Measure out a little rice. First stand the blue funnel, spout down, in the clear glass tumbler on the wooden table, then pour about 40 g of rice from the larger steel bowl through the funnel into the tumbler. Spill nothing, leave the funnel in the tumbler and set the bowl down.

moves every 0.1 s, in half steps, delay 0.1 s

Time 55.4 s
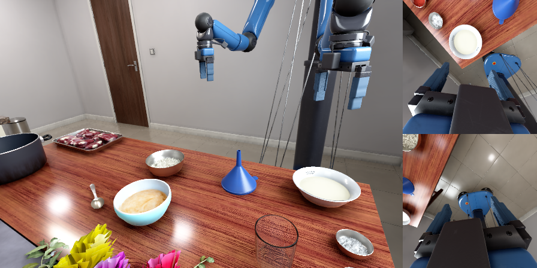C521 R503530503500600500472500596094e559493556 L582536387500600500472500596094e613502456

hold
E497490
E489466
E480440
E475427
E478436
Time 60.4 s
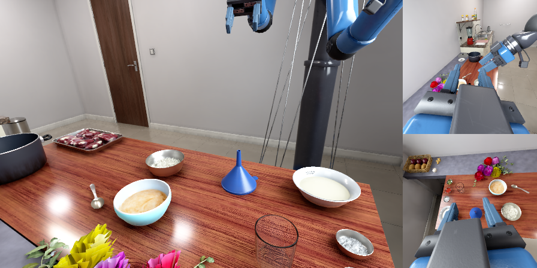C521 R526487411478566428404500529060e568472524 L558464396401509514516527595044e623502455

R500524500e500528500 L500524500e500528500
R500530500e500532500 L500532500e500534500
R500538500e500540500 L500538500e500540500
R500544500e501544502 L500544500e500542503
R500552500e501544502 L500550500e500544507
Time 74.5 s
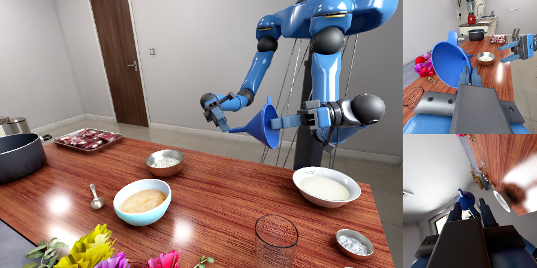C521 R514560428519511402537591518043e555564543 L542549389402517511515526595008e617581450

R485544569493498500500 L486502463495484472500
R488540562494498502500 L486504463495484469500
R490532549 L489502464494484470500
R493522535498498501500 L491502462494484470500
R497512520 L488502462494484470500
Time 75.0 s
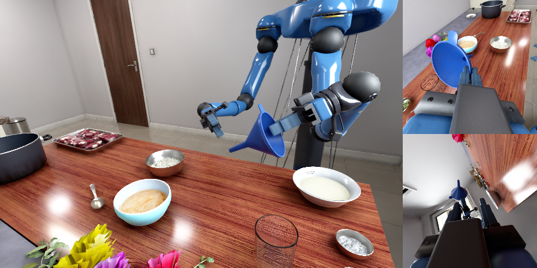C521 R510571444520507402536592514046e557572555 L539550379410544495508528596008e612575441

L488502462494484470500
L491500462494484470500
L492500464494482470500
L492500464493482469500
L489500464493484469500
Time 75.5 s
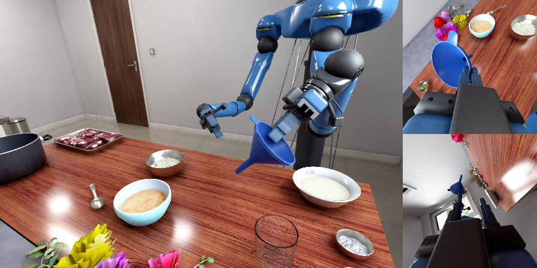C521 R510572446521506402536592514046e557573556 L536550367432569477502533594008e600566432

L491498462494484470500
L492498464494484470500
L493498466494484470500
L493498466494484470500
L492496464494484470500
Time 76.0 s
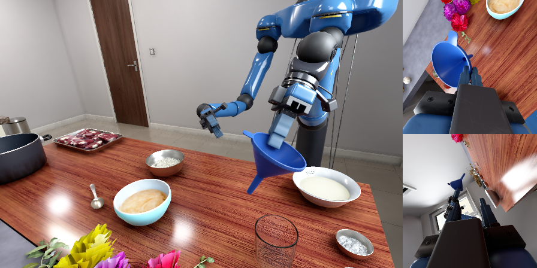C521 R510572446521506402536592514046e557573556 L533550358456583465498538593008e591558428

L492496464494484470500
L495496465494484470500
L494496467494484470500
L494494470493484473500
L495494472494486477500
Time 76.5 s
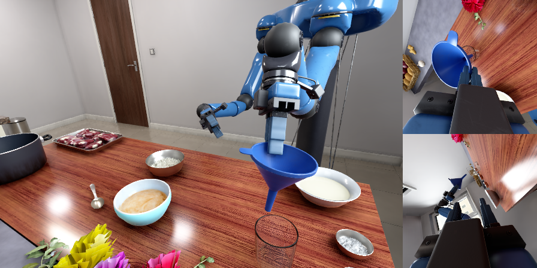C521 R509572446521506402536592514046e557573556 L531549348487589456496543590008e580545425

L497496478496490481500
L497498485497494485500
L498498494
hold
hold
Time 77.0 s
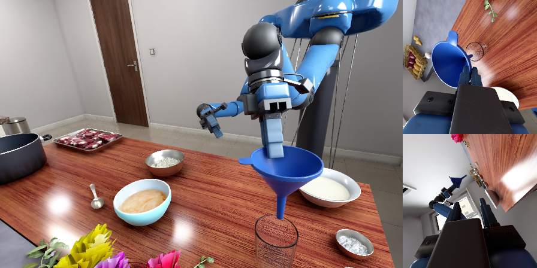C521 R509572446521506402536592514046e557573556 L530549344502588453496547588008e574537424

hold
L499512498502500499500
L496526498504500499500
L496538498
L499548498503500500500
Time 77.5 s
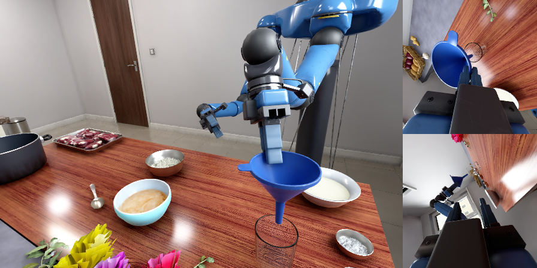C521 R509572446521506402536592514046e557573556 L530554343502589455496545589008e574538424

L497554500
L498556501
L498552501
L500544500
L500536500
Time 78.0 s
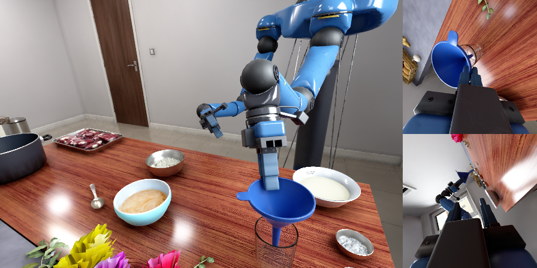C521 R509572446521506402536592514046e557573556 L529569343502590456496544590008e576544427

L500528500
L501518502502500499500
L501510502502500499518
L500504500
hold
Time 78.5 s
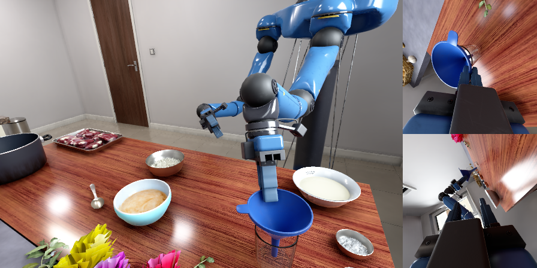C521 R509572446521506402536592514046e557573556 L529574343503590457496543590008e577545427

hold
hold
hold
hold
hold
L500488507
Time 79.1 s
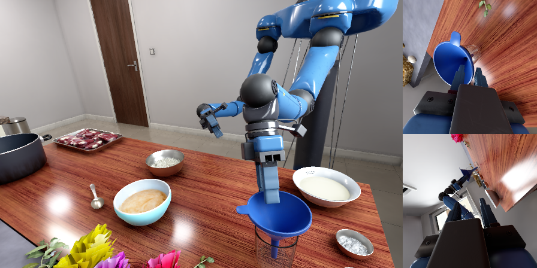C521 R509572446521506402536592514046e557573556 L529574343503590457496543590026e577545427

L499478513500502500500
L495472521501504502500
L492470530501504502500
L482472544504510502500
L473482558507516503503
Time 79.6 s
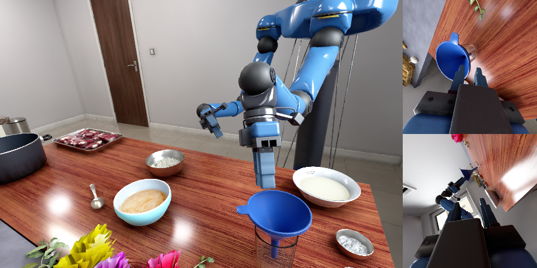C521 R510572446521506402536592514046e557573556 L527567351499591458500542591026e576547430

L462494571508520504500
L454504581509524506504
L449512587509528506500
L446514590512530506500
L447514591512530506500
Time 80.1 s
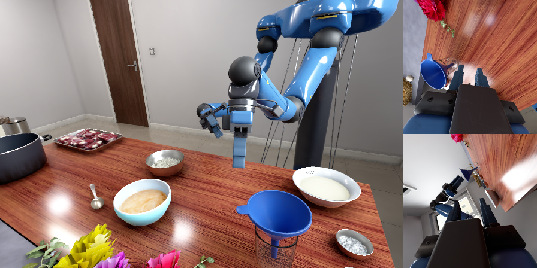C521 R509572446521506402536592514046e557573556 L516568371487593466518536592030e574553437

L447514591512530506503
L448514593512532506500
L448516593512532506500
L447516591512530506500
L448514593512530506504
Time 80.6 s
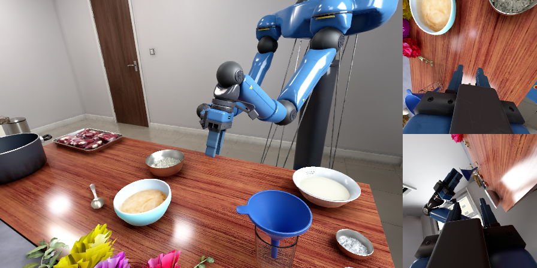C521 R510572446521506402536592514046e557573556 L501572397474595483543528586033e571558446

L448514593511530509500
L448512593511530509500
L450512592512530506500
L453514589511530505503
L455512583509528506500
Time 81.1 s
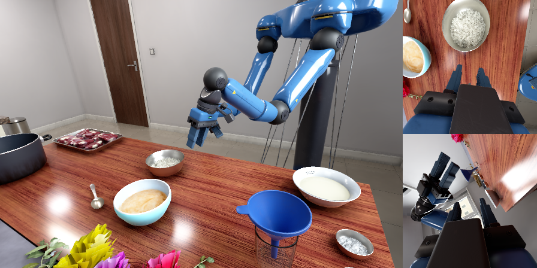C521 R510572446521506402536592514046e557573556 L485576425465594504567522571040e567560456

L461510574509524506500
L470506558508518504500
L477504541507514503500
L488502521504508502500
L497500507
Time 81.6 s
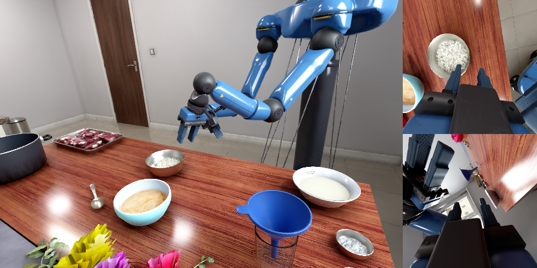C521 R509572446521506402536592514046e557573556 L477578439463592515576521561040e565559459

hold
hold
L497510500
L493522500500500500495
L488530501
L488536501500500500491
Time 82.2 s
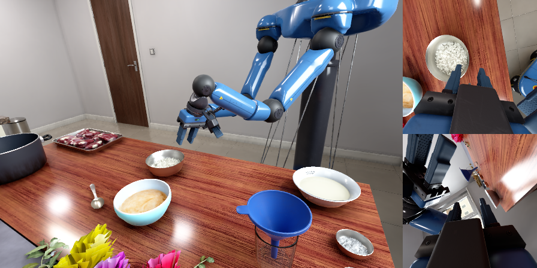C521 R510572446521506402536592514046e557573556 L476582439463592515577521561040e565560460

L487538502
L487536502498500501497
L487532502
L490528502
L492520503
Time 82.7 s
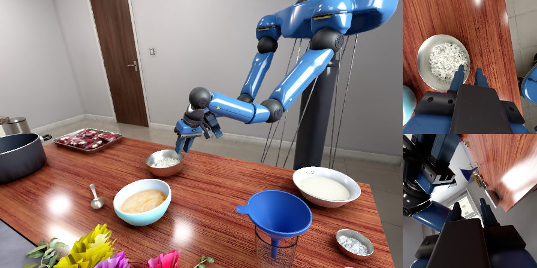C521 R510572446521506402536592514046e557573556 L473591440463592515577521561028e565560461

L495514503
hold
hold
L500500500500500500472
L500500500
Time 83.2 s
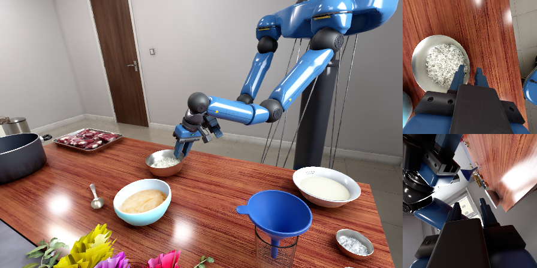C521 R509572446521506402536592514046e557573556 L471594440463592515576521561028e565560461

hold
hold
hold
hold
hold
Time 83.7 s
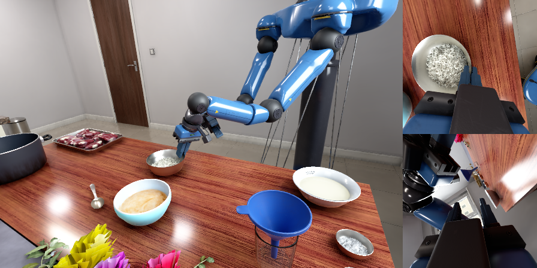C521 R510572446521506402536592514046e557573556 L471595440463592515577521561006e565560461

hold
hold
L500488500
L500474500
L499462498
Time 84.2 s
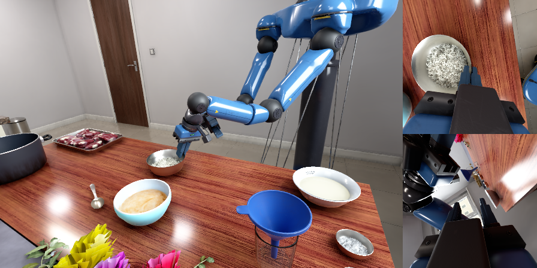C521 R509572446521506402536592514046e557573556 L471594440464592515577520561006e564560461

L502454496500500503500
L506446491502498503500
L510444486502494503500
L513448476503492505500
L517452466506490505500
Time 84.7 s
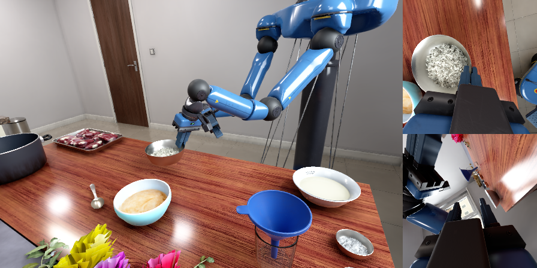C521 R509572446521506402536592514046e557573556 L472582438462591516575521563006e563557459

L524458451509486506500
L531462439510482508500
L534466434511480509500
L535468431512478511500
L537470430512478511500
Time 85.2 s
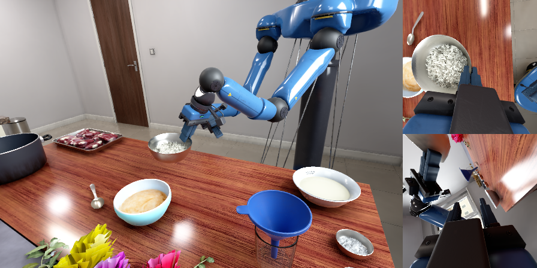C521 R509572446521506402536592514046e557573556 L479571424454587518564518575006e567556451

L537468428512478511500
L537468428512478511500
L537468428512478511500
L537470428511478509500
L537470427511478509500
